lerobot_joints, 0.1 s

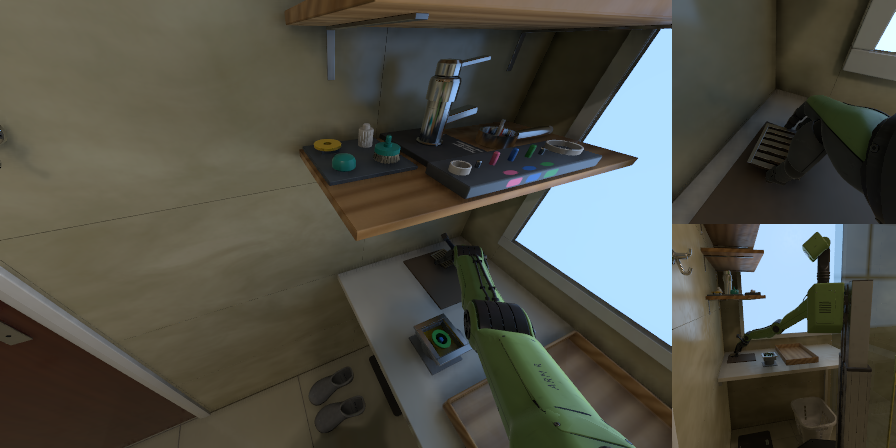R joints 50 20 26 -34 61, 732 -423 26, 42 23 -88, 47 -88 0, 48, tips 15 3 125, 15 89 126, 6 44 66, -10 41 58. Torso joints 734. Base. Camera 136 0 680, 78 1 -63, 1 -100 0
{"j1.pos": 50.4, "j2.pos": 20.4, "j3.pos": 25.6, "j4.pos": -33.9, "j5.pos": 60.7, "grip.pos": 50, "thumb_x.pos": 15.2, "thumb_y.pos": 3.2, "thumb_z.pos": 124.8, "index_x.pos": 15.3, "index_y.pos": 88.8, "index_z.pos": 125.8, "middle_x.pos": 6.1, "middle_y.pos": 43.8, "middle_z.pos": 66.3, "ring_x.pos": -10.1, "ring_y.pos": 41.4, "ring_z.pos": 58.3, "t1.pos": 734.1, "forward.pos": 0.0, "left.pos": 0.0, "turn_left.pos": 0.0}

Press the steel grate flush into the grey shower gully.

{"j1.pos": 48.6, "j2.pos": 20.7, "j3.pos": 30.5, "j4.pos": -37.1, "j5.pos": 61.4, "grip.pos": 34, "thumb_x.pos": 15.3, "thumb_y.pos": 17.1, "thumb_z.pos": 124.9, "index_x.pos": 15.9, "index_y.pos": 75.9, "index_z.pos": 125.8, "middle_x.pos": 6.1, "middle_y.pos": 43.8, "middle_z.pos": 64.0, "ring_x.pos": -10.1, "ring_y.pos": 41.9, "ring_z.pos": 56.2, "t1.pos": 734.1, "forward.pos": 0.0, "left.pos": 0.0, "turn_left.pos": 0.0}
